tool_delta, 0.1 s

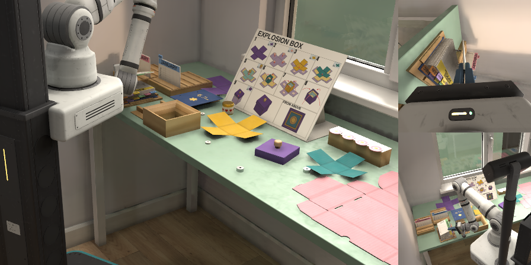R -262 646 1955, -17 25 95, -17 -96 22, 3. Base. Camera 713, 1 40 92, 100 -3 0

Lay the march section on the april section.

R500499500500500500497 B500500500
